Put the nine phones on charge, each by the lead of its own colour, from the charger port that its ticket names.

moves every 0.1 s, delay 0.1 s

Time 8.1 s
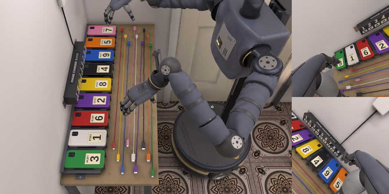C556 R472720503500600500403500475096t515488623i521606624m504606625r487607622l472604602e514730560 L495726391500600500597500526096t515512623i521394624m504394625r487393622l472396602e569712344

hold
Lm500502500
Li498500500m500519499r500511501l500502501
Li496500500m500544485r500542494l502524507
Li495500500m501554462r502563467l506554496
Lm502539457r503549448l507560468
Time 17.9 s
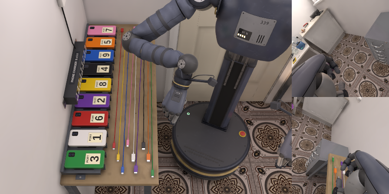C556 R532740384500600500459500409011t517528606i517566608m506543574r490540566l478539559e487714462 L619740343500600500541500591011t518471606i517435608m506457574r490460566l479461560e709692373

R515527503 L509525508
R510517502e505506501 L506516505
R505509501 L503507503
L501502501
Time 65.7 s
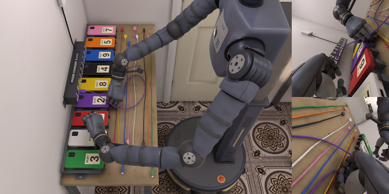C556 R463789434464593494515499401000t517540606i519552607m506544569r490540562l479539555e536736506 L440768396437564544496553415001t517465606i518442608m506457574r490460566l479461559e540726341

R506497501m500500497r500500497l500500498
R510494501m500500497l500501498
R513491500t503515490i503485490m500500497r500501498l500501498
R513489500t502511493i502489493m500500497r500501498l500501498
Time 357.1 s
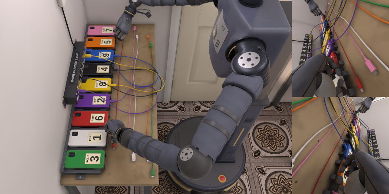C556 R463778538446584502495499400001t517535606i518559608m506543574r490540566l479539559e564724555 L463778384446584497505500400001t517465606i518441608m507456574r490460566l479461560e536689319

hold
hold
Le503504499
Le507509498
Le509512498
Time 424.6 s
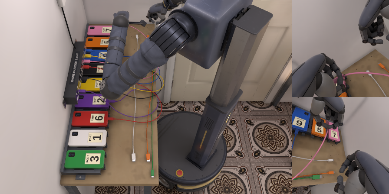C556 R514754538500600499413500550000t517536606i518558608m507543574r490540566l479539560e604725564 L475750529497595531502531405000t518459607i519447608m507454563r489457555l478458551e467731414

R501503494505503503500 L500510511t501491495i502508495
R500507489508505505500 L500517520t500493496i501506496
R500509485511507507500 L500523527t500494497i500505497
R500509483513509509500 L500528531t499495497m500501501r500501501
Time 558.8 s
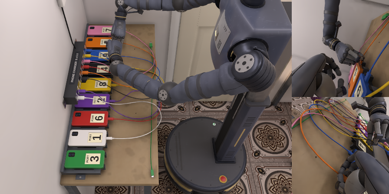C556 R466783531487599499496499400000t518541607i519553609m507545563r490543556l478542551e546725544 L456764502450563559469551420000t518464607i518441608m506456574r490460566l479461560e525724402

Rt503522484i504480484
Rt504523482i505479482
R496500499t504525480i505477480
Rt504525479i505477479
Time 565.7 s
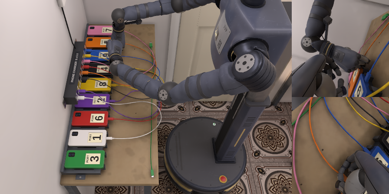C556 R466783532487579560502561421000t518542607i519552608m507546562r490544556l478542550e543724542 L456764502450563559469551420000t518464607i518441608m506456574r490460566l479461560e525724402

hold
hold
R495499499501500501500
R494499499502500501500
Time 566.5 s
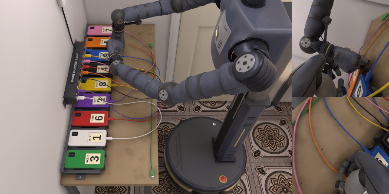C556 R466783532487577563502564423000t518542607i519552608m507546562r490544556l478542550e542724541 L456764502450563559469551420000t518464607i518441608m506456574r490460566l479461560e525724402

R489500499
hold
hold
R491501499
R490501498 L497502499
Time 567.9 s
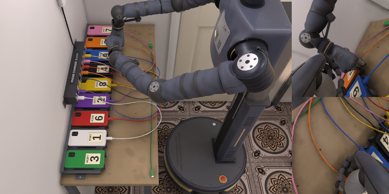C556 R465783531487584552502553415000t518542607i519552608m507546562r490544556l478542551e543724543 L458763503460580545482541410001t517465607i518441608m506456574r490460566l479461560e515713398

Rt500505495i501496495m500497505r500499503l501497504 L504495501488495486500e486467512
R499500500t499494499i499506499m500499507r500497508l500499505 L504495502488495486500e492475516
Rt500493500i499507500m500500509r500498505l501499506 L503495501487496486500e497482519
Rt500493500i499506500 L503495502487496486500e502488523
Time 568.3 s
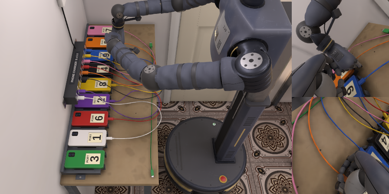C556 R465783531486586550502551414000t518539606i519556607m507543568r490541562l478540555e544724543 L460761502475593526495526403001t517465607i518441608m506456574r490460566l479461560e508699402

Rt500496501i500503501r500500502l501499503 L504495502488495487500e504491524
R501498499t500499500i500500501 L505495500488495488500
R503496498t500501500i500499500r500500502 L506496496489495488500
R506494497497500500500r500500502 L508497485492493491500e495495491
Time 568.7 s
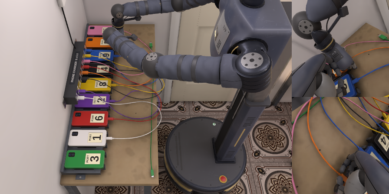C556 R465782531486586550502550414003t518534606i518560608m507544574r490541564l479539559e544724543 L462759502493599507505507400001t517465607i518441608m506456574r490460566l479461560e510694412

R508490497494500500500 L511498472495490494500e487501461
R509484496491500499500 L514499461498489497500e487506442
R510480496490500500500 L516499455500488499500e490506438
R514477498492502500500 L517500452500487499500e495501437
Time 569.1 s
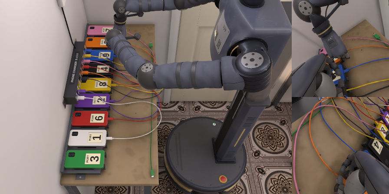C556 R469777530487590541502541409002t518535606i518559608m507544574r490540566l479539559e547724546 L468759488500600500520500402001t517465607i518441608m506456574r490460566l479461560e506694399

R517473500494504500500 L519500452500486499500
R517478501496508501500 L520500451500486499500
R515487502497513502500 L520500450500487499500
R514494501497516503500 L518501450500487499500
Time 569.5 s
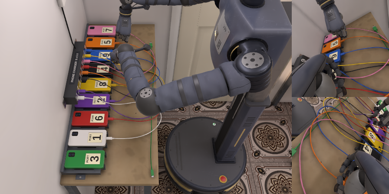C556 R476767529489593534493534406002t518535606i518559608m507544574r490540566l479539559e554722552 L475759467500600500540500408001t517465607i518441608m506456574r490460566l479461560e505693372

R513498502497517503500 L517503450500486499500
R513500502497517503500 L516505450500486500500e520504454
R514500503497517503500 L514507450499486500500
R514501503497517503500 L513507449499486499500
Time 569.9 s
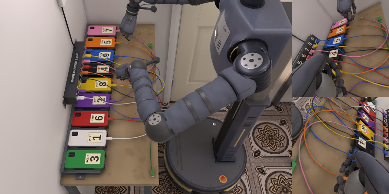C556 R482766530493594532467528410002t518535606i518559608m507544574r490540566l479539559e564723555 L482760444499600501558501419001t517465607i518441608m506456574r490460566l479461560e513695349

R513501502497517504500 L513508449500486499500
R513502502497517504500 L513508449500486500500
R514503502497517503500 L513508449500486500500e533498464
R514503502497518503500 L512507449500486499500
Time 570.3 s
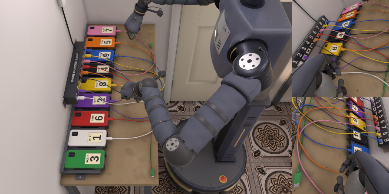C556 R488767531495596529443522420002t518535606i518559608m507544574r490540566l479539559e575724556 L488764421500600501575501433001t517465607i518441608m506456574r490460566l479461560e526697331

R513503503498518503500 L513507449499487499500
R513503503498517503500e525509490 L513508449499487500500
R514503502497517503500 L512508449500486500500
R514503502497517503500 L513508449500486500500
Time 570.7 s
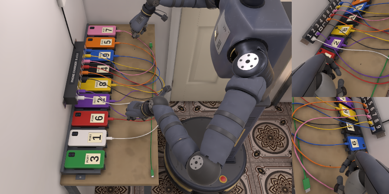C556 R494768532498597526423515438002t518535606i518559608m507544574r490540566l479539559e586727554 L493767399500600500587500450001t517465607i518441608m506456574r490460566l479461560e542695317

R514503502497517503500 L513508449500486500500
R514504502497517503500 L513509450499486500500
R513505503498517504500 L514510450499486499500
R513508503498517504500 L514510450500487500500
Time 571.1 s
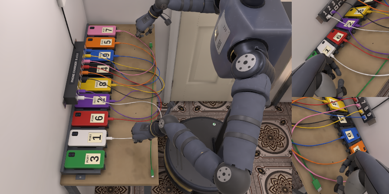C556 R500770533500598521409508460002t518535606i518559608m507544574r490540566l479539559e597731547 L499771376500600500595500470001t517465607i518441608m506456574r490460566l479461560e559689307

R514511502497517503500 L514511450500487500500
R514512502497517503500 L514512452500487500500
R513512502498516503500 L513511455500487500500
R509510502499512502500 L510509465500490500500
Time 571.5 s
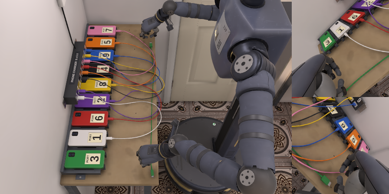C556 R506775534500599517401502484002t518535606i518559608m507544574r490540566l479539559e607736537 L505776355500600501599500490001t517465607i518441608m506456574r490460566l479461560e572681303

R506507502499508501500 L506506476499494500500
R503504501 L503503488499497500500
R501502500500501500500 L501501496
hold
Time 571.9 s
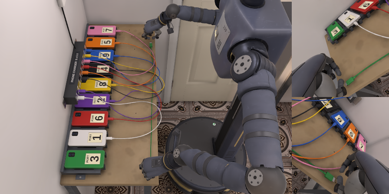C556 R508777534499599516400500495002t518535606i518559608m507544574r490540566l479539559e611738530 L508778346500600500600500498001t517465607i518441608m506456574r490460566l479461560e576677302

hold
R500504500t500497500i500503500 L500504504500498500500
R499509501t500494501i499506500 L500509508500496500500
R499515501500499500500t500494500 L499514512500494500500
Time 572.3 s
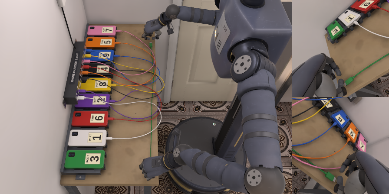C556 R508779534500599516400500495004t518534606i518561608m507544574r490540566l479539559e612738530 L508779347500600500600500500001t517465607i518441608m506456574r490460566l479461560e576678302

R499518502 L499517513500493499500e484518505
R500518502500499500500 L500513510500495499500
R500515500 L500507506500497500500
R501511497 L501504503
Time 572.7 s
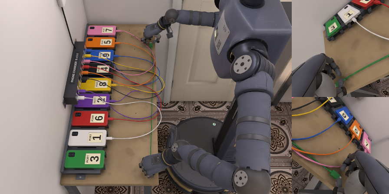C556 R508786535499599516400501493011t518529606i517565608m507544574r490540566l479539559e612739529 L508785351501600500600499509001t517465607i518441608m506456574r490460566l479461560e570685303

R501508495 L500502500
R501504491 L500502499
R501501487 L500503500
R501499488
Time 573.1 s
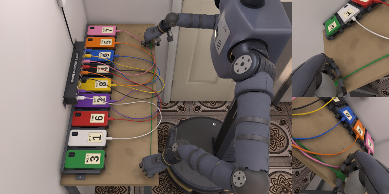C556 R508789531499599516400500493011t518529606i517565608m507544574r490540566l479539559e612739527 L508786351501600500600499509001t517465607i518441608m506456574r490460566l479461560e570686304

R500499491 L500501501
R500499495
hold
L500500500
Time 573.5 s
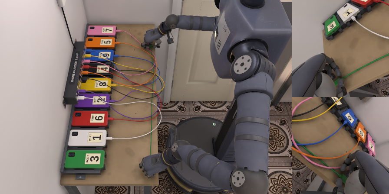C556 R509789528499599516400500493011t518529606i517565608m507544574r490540566l479539559e612740524 L508787352501600500600499509001t517465607i518441608m506456574r490460566l479461560e569687304

Rt500504500i501496500
Rt500505500i501495500
Ri501495500
Ri500497500
Rt500501500
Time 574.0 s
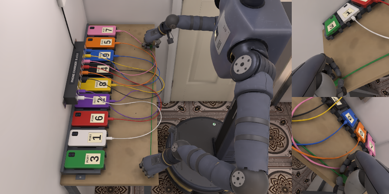C556 R509789528499599516400500493004t518533606i518560608m507544574r490540566l479539559e612740524 L508787352501600500600499509001t517465607i518441608m506456574r490460566l479461560e569687304

hold
Rt500502498i501494497m500500499r500500499
Rt500501500i500499500m499500501r500499500
Rt500503498i500496498m499500500r500500499
Rt500500501i500503501m500500501r500500501 L500501500
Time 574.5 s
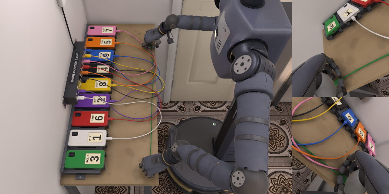C556 R509789528499599516400500493000t518535605i519557607m506544574r490540566l479539559e612740524 L508787352501600500600499509001t517465607i518441608m506456574r490460566l479461560e569687304

L500503500
R500501500 L500505500
R500502500 L500506500
R500503500 L501506500
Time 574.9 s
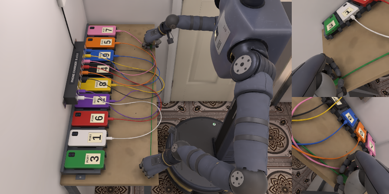C556 R509789528499599516400500493001t518536606i519559607m506544574r490540566l479539559e612740524 L508788352501600500600499509001t517465607i518441608m506456574r490460566l479461560e569687304

R500504500 L501506500
R500503500i499500500 L500505500
R500503500i499500501 Li500499501
R500503500500500500500t500504500i500497501 Lt500496500i500503501
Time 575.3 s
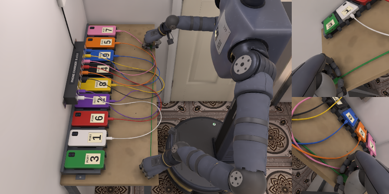C556 R508790528499599516400500493001t518535606i518559607m506544574r490540566l479539559e612740524 L508790351500600500600500509001t517465606i518442607m506456574r490460566l479461560e569688305

Ri500496501 Li500504501
Ri500496501 L501504500
Rt500503500i501496500 Lt500498500i500504501
Rt500503500i501496500 Lt500497500i500504501
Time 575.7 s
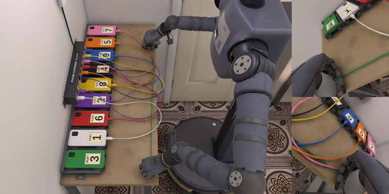C556 R508790528498599516400499493000t518539606i519555607m507544574r490540566l479539559e612741523 L507790351500600501600500509000t518461606i519445607m506456574r490460566l479461560e568689305

Rt500503500i501496500
Rt500504500i500498500 Lt500496500i501504500
Rt500504500i499500500 Lt500496500i501504500
Rt500503497i500497498r500500499 Lt500495500
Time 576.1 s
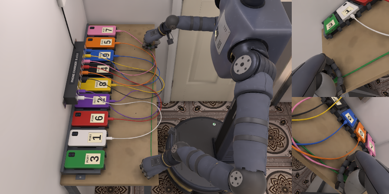C556 R508789528498599516400499493000t518541607i519555608m507544574r490540566l479539559e612741524 L507790351500600501600500509000t518460607i519447608m506456574r490460566l479461560e569688305

Rt502511492i502489493m500500497r500500497l500501498 Lt501493495i501507496m500500499r500500499l500499499
Rt503517487i504482488l501500497 Lt502485489i503515490m500500497r500500497l500500497
Rt503520485i504480486m500500497r500500497l501501497 Lt503479484i504520485
Ri503480487m500500497r500500497l501501497 Lm500500497r500500497l501500497
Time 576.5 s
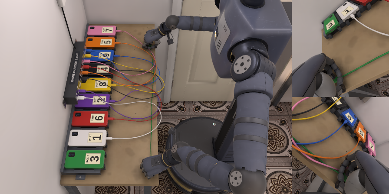C556 R508790528498599516400499493000t518542606i520555607m507544572r490540564l479539557e612741524 L507790352500600501600500509000t518459606i519447607m506456572r490460564l479461558e569688305

Rm500500497r500500497 Lm500500497r500500497
Rm500500497r500500497l500500498 Lm500500497r500500497l501499498
R501500500i504481487m500500497r500500497l500500498 L502501500m500500497r500500497l500500498
R502496500m500500497l500500498 L502498500m500500497r500500497l500500498
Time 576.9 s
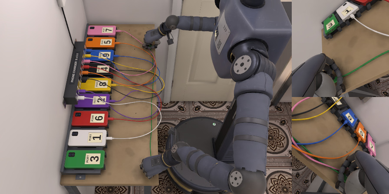C556 R508790528498599516400499493000t518542606i519554607m507544568r490540560l479540554e612741524 L507790352500600501600500509000t518459606i519447607m507456568r491460561l479460555e569689305

R501491500m500500497r500501497l500501498 L501492501m500500497l500500498
R500487499t503516489i504484490m500500497 L500487501t503483488i504516489m500500497r500499497l500499498
R500488499t502512492i502488493m500500497r500501498l500501498 L500488501t502487492i503512493m500500497l500499498
R500492500t502509494i502491495m500501498r500501498 L500491501t501490494i502510495m500500497
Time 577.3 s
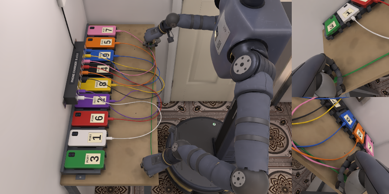C556 R509785528499599516400500493000t517541606i519554608m507544564r490541557l478541552e612740524 L508786352501600500600499509000t518459606i519447608m507456564r491460557l479460552e570687304

R500496500l500501499 Lm500499498r499499499l500499499
Rr499502499
Li502510494r499498499
Ll500499500
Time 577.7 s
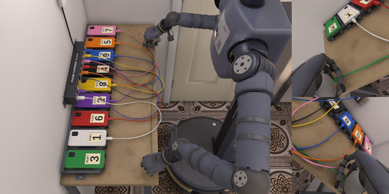C556 R509784528499599516400500493000t519541607i521554608m507545562r490543555l478542550e612740525 L508784352501600500600499509000t517459607i519447608m507455562r490459556l478459551e570685304

R500499500 L500499500
R502496500502501500500e501502493 L502496500498499500500
R505492501504503500500 L505492500495498500500
R514489502505505500500 L513488501494497501500t501489493
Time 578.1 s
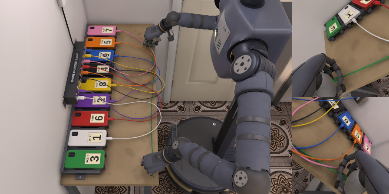C556 R509783528499598518400500495000t519541607i521554608m507545562r489543555l478542550e613740524 L508783352501600498599499510000t518459607i520447608m507455562r490457556l478458551e570685304

R524487504506506501500 L523486502493497501500
R536489506504504501500 L537490505495498500500m500500501
R545493508502502500500 L547493507498499500500
R549496509t500511493i499490494 L551496508t502487492i502512492
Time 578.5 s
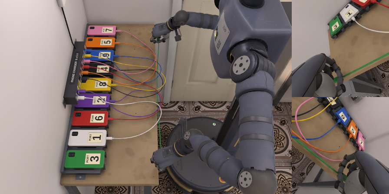C556 R521778530500597524400499501000t519541607i521554608m507545562r489543555l478542550e623737518 L521778353500600490599501514000t518459607i520447608m507455562r490457556l478458551e573683303

R550497509500499500500t500510494 L551497508t502485490i502514490
R544497508 L544498507500501500500t502486491i503513491
R532496506500498500500i496492495 L533496506t501489493i502510494m500500499
R507494504 L509493505500502499500
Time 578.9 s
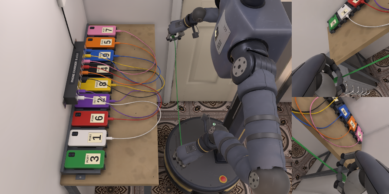C556 R542776534499597524400499500000t521540607i525553608m507545562r489543555l478542550e643721517 L541777356499599490599502513000t517459607i519447608m507455563r490457556l478458551e579680302

R483490502500498500500 L483490503500502499500
R463487501500497499500i501490494 L463488501500503499500
R452487499500496499500 L452487500500504499500m500500501
R448490495500493500500 L448489498500507500500
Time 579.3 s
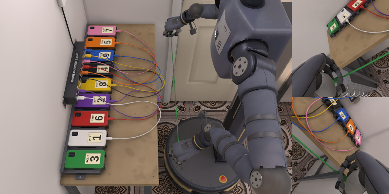C556 R532771534498597525400499496000t518541607i520554608m507545562r489543555l478542550e639722523 L533772357500599490600501509000t517459607i519447608m507455562r490457556l478458551e579678301

R449493491500490500500 L449493497500511500500
R452496488500487500500t501512493i500489493 L452496497500513500500t502487492i503512492
R455497487500485500500t501514491i500487492l500500501 L454497497500514501500t502485490i503514491
R461497485500484500500t502516489i502485490 L461497500501516501500t503483488i504516489
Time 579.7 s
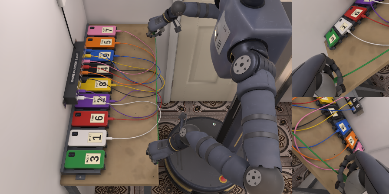C556 R510769530495597524402500480000t518541607i520554608m507545562r489543555l478542550e616732536 L511769356499599490600501493000t517459607i519447608m507455563r490457556l478458551e575679302

R469497483499483500500t503518488i503484489 L469497502500517500500t503481487i504517488e488499501
R476497481499482501500t503520486i503482487 L476497505500518500500t503479485i504519486e488501502
R480497481499482501500t504521484i505481485l501500500 L479496506500518501500t503480485i504518486e490502502
R481495479500482500500i505480485 L482496507500518500500i504519486
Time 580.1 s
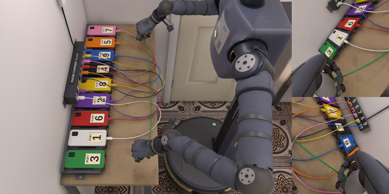C556 R497768522489597522411500455000t517542607i519554608m507545562r489543555l478542551e600732546 L497768358496600491594501467000t518459607i519447608m507455563r490457556l478458551e570680303

R481493477500482500500e471497508 L481494508500519500500i504518486
R481492474499482500500t504519486i504482487e470499504 L480492510500519500500t502484489i503515490m500499499r500499499l500500499
R482491471499482500500t504519487 L481491513500518500500t501489493i502511493
R482490470499481500500t503516489i503485490 L482490514501518501500i502510494m500500499
